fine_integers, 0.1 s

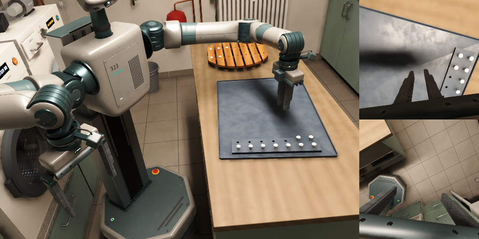R 403 -451 243, 0 0 -100, 0 -100 0, 128. L 647 300 95, -1 0 -100, 79 -61 0, 28. Base. Camera 901 -672 791, -51 62 -60, 82 56 -12
40288,-45116,24285,-31413,-5,37,12800,64655,30043,9539,-28218,-13791,121,2832,0,0,0

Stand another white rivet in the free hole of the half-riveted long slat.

40278,-45119,24280,-31404,-5,20,12800,69732,24931,9084,-28252,-13807,-47,2832,-2,11,-4
